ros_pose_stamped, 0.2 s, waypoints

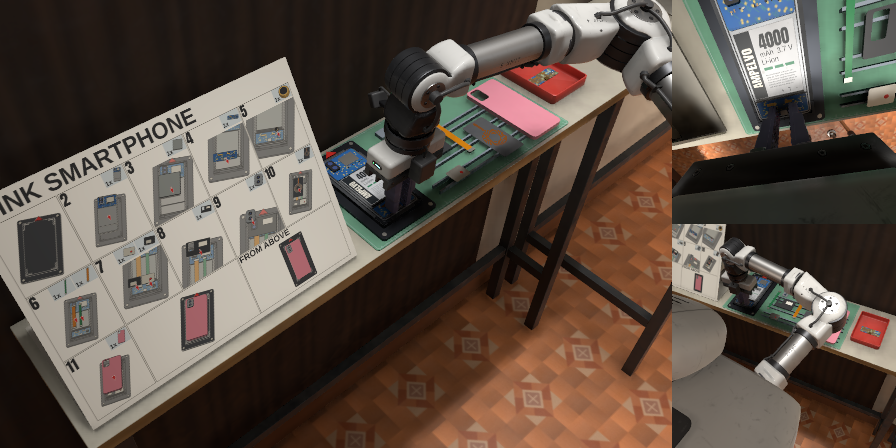R 646 269 28, 4 1 -100, 9 -100 -1, 15. Base. Camera 95 782 783, 55 -40 -74, -58 -81 1
pose: {position: {x: 0.6456, y: 0.2695, z: 0.0280}, orientation: {x: -0.999, y: -0.047, z: -0.022, w: 0.005}}
gripper: {position: 0.0150}
base: {forward: 0.0000, left: 0.0000, turn_left: 0.000}

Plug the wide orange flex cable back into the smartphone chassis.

pose: {position: {x: 0.6459, y: 0.2681, z: 0.0350}, orientation: {x: -0.999, y: -0.047, z: -0.019, w: 0.002}}
gripper: {position: 0.0234}
base: {forward: 0.0000, left: 0.0002, turn_left: 0.000}
